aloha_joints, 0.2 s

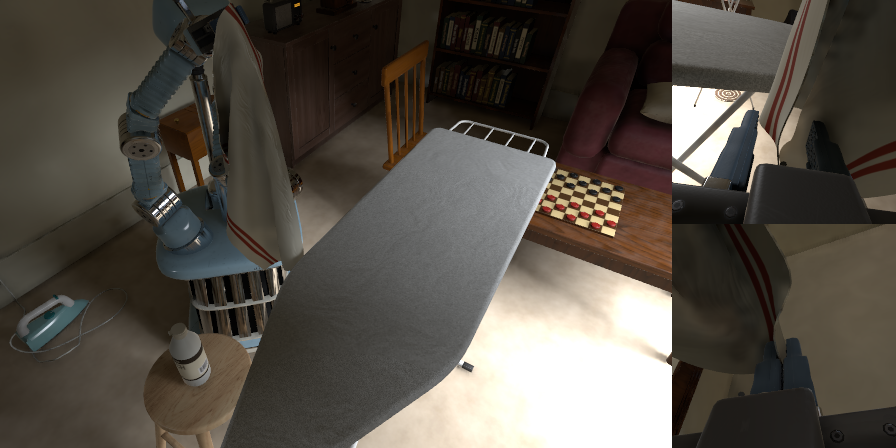R joints -43 33 49 39 -106 40 -118, 460 142 1326, 80 45 39, -55 80 22, 6. L joints 58 -42 78 130 -83 36 118, 468 168 881, 86 50 -15, 51 -86 4, 45. Torso joints 244. Camera 1224 158 1521, -74 15 -65, 20 98 0
[1.013, -0.739, 1.366, 2.261, -1.445, 0.620, 2.057, 0.48, -0.756, 0.576, 0.850, 0.683, -1.849, 0.699, -2.067, 0.07, 0.244]

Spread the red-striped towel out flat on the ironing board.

[1.031, -0.718, 1.374, 2.258, -1.485, 0.619, 2.083, 0.48, -0.752, 0.572, 0.848, 0.693, -1.852, 0.698, -2.060, 0.00, 0.245]
